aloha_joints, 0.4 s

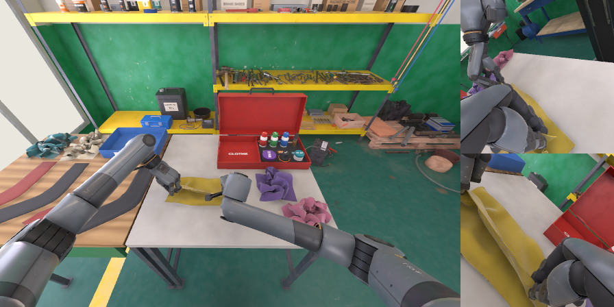R joints 34 28 -62 103 10 -74 64, 542 15 864, 0 0 -100, 98 18 0, 0, tips 16 43 124, 24 52 125, 6 49 124, -14 43 57. L joints 36 42 -28 76 89 -94 -88, 558 244 866, 1 0 -100, 36 93 0, 0, tips 15 -40 124, 24 -52 125, 6 -51 125, -14 -43 56. Torso joints 700. Base. Head 0 42. Camera 134 0 1461, 74 0 -67, 0 -100 0
[0.636, 0.740, -0.487, 1.326, 1.562, -1.639, -1.541, 0.00, 0.015, -0.040, 0.124, 0.024, -0.052, 0.125, 0.006, -0.051, 0.125, -0.014, -0.043, 0.056, 0.599, 0.482, -1.080, 1.795, 0.172, -1.289, 1.118, 0.00, 0.016, 0.043, 0.124, 0.024, 0.052, 0.125, 0.006, 0.049, 0.124, -0.014, 0.043, 0.057, 0.700, 0.000, 0.000, 0.000, 0.001, 0.734]

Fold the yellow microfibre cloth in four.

[0.622, 0.744, -0.487, 1.333, 1.561, -1.638, -1.554, 0.00, 0.023, -0.080, 0.103, 0.022, -0.029, 0.114, 0.006, -0.033, 0.114, -0.013, -0.042, 0.056, 0.584, 0.486, -1.085, 1.803, 0.158, -1.288, 1.128, 0.00, 0.023, 0.079, 0.104, 0.022, 0.030, 0.115, 0.006, 0.033, 0.114, -0.014, 0.043, 0.057, 0.700, 0.000, 0.000, 0.001, -0.001, 0.734]
